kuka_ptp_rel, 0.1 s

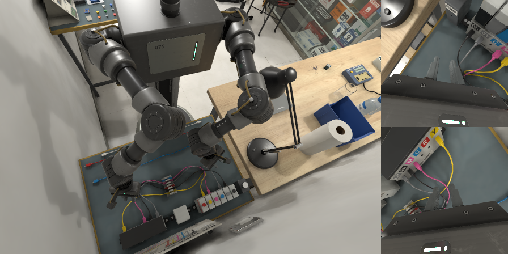R joints 99 -23 131 107 44 -22 37, 552 -329 88, 35 -6 -94, -41 -91 -9, 26. L joints 94 -9 -127 88 -78 -7 35, 526 105 88, 25 40 -88, 50 -83 -24, 26. Torso joints 833. Base. Camera 645 -186 1020, -33 22 -92, 32 94 11

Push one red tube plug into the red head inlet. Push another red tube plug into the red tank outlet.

R: PTP_REL {A1 -0.18, A2 0.08, A3 0.80, A4 3.07, A5 -2.27, A6 -1.80, A7 3.85}
L: PTP_REL {A1 0.45, A2 -0.68, A3 -0.83, A4 3.01, A5 0.78, A6 1.62, A7 8.51}
